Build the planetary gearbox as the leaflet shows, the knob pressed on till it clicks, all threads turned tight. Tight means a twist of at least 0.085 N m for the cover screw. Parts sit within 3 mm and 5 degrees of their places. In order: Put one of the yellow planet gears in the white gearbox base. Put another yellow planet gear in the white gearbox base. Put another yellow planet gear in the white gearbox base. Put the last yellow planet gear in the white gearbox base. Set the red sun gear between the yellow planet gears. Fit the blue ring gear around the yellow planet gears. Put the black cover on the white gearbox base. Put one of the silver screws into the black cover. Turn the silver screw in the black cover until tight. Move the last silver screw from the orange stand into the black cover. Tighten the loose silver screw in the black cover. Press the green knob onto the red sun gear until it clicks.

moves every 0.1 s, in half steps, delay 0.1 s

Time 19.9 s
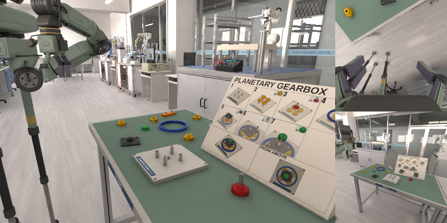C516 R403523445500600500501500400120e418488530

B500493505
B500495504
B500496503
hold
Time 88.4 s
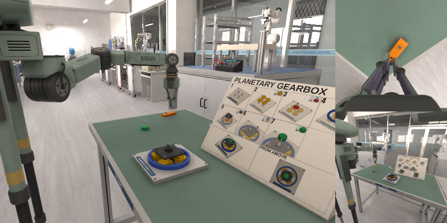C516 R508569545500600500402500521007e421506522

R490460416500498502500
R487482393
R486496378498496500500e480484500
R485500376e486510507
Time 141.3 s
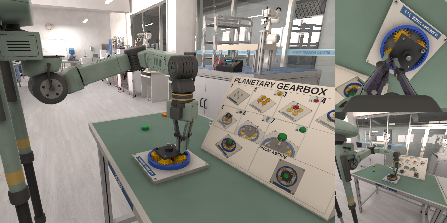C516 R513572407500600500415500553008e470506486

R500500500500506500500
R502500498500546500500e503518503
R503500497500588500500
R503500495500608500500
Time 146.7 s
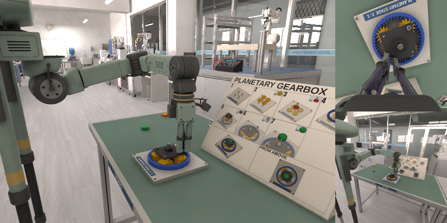C516 R514572406500600500492500600007e472512486

R497500493500614500500
R495500495500610500500
R495500495500614500500
R495500497500614500500
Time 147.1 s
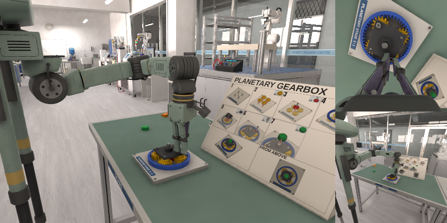C516 R513572405500600500567500574007e473516485

R493500496500614500500
R492500498500614500500
R494500501500614500500e502522502
R494500501500612500500
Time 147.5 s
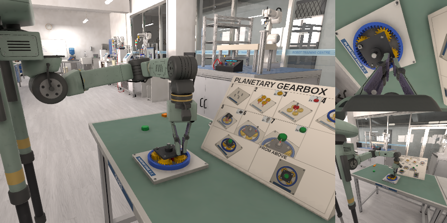C516 R512572404500600500600500500007e473518485

R493500503500606502510
R496500501500564502509
R498500500500526500500
R500500500
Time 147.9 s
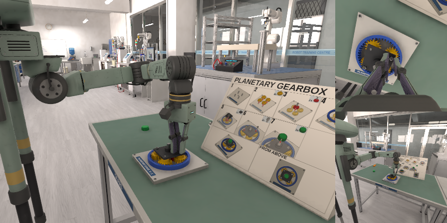C516 R511572404500600500577500436014e473521486

hold
hold
R504500499500454500500
R507500497500408500500
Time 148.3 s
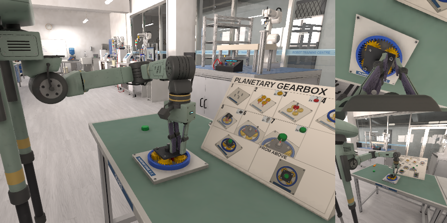C516 R511572404500600500578500437017e473521486

R507500497500390500500
R506500499500388500500
R508500502500388500500
R508500502500388500500e498490502
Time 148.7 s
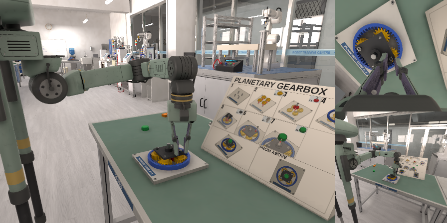C516 R513572404500600500599500513017e473518485

R505500503500390500500e497494503
R503500505500386500500
R503500505500386500500
R503500505500388500500
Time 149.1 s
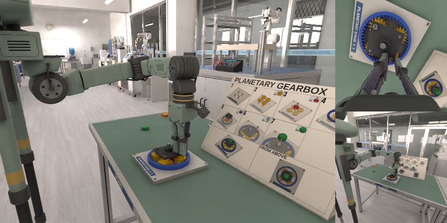C516 R514572405500600500558500582017e473516485

R503500507500390500500
R501500506500388500500
R499500506500388500500
R499500506500386500500e492486506
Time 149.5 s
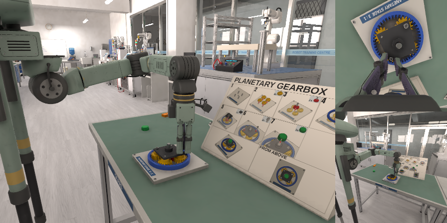C516 R514572406500600500480500598017e472512486

R497500505500388500500
R495500505500396500483
R495500503500434500500
R498500502500474500500
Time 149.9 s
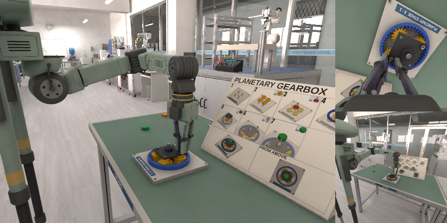C516 R513572407500600500418500557013e470508486

hold
hold
hold
hold
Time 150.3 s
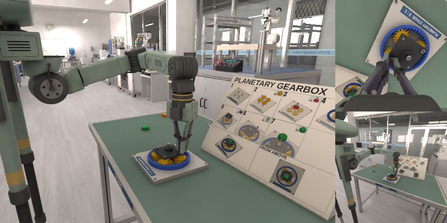C516 R513572407500600500415500553008e470507487

hold
R500500500500508500500
R502500498500546500500
R503500497500586500500
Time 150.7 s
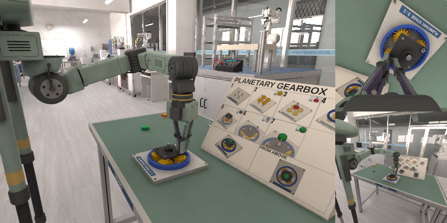C516 R513572407500600500418500558007e470507487

R503500495500608500500
R503500495500610500500
R501500494500614500500
R499500494500614500500e506526499
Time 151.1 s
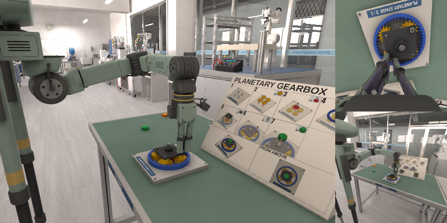C516 R514572406500600500482500598007e471511486

R499500494500614500500
R497500493500612500500
R497500495500614500500
R495500497500610500500
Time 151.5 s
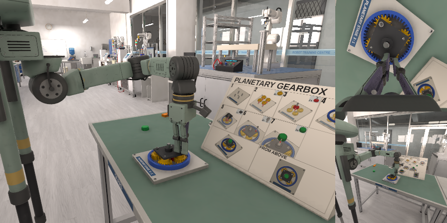C516 R514572405500600500561500579007e473515485

R495500497500610500500
R494500499500612500500
R494500499500612500500
R494500501500614500500
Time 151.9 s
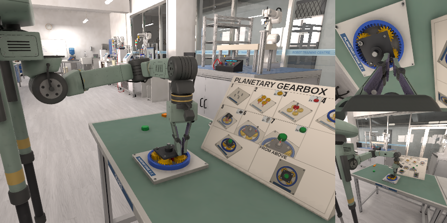C516 R512572404500600500599500510007e473518485

R493500503500612500500e502522500
R495500503500604500510
R498500502500566502509
hold
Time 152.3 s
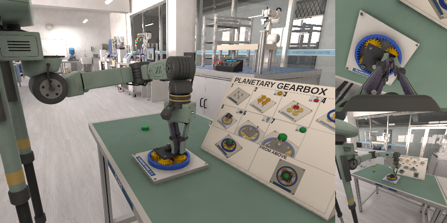C516 R511572405500600500578500438012e473522486

R498500500500504500500
hold
hold
hold
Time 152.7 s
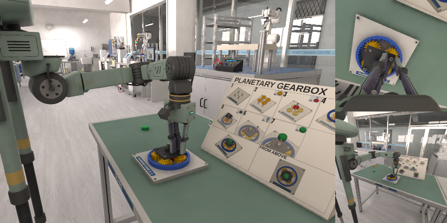C516 R511572405500600500575500434017e473522486

R505500497500454500500
R507500495500408500500
R507500497500388500500
R506500499500386500500
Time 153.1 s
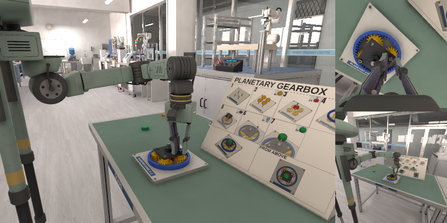C516 R512572404500600500596500471017e473521485

R506500501500386500500
R506500501500388500500
R505500503500388500500
R505500503500388500500e498490502
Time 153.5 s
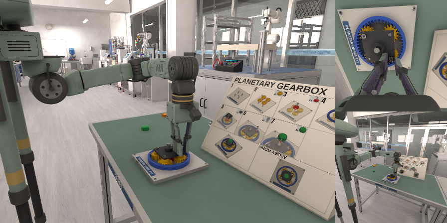C516 R513572404500600500586500551017e473517485

R505500505500386500500
R503500507500388500500
R503500507500388500500
R501500506500390500500
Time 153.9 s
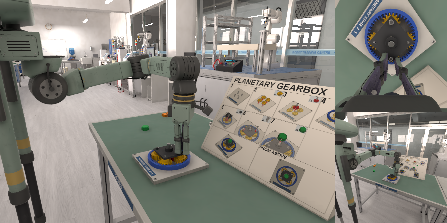C516 R514572405500600500520500598017e473514485

R499500506500388500500
R497500505500388500500e495488503
R497498505500388500500
R495500505500396500483
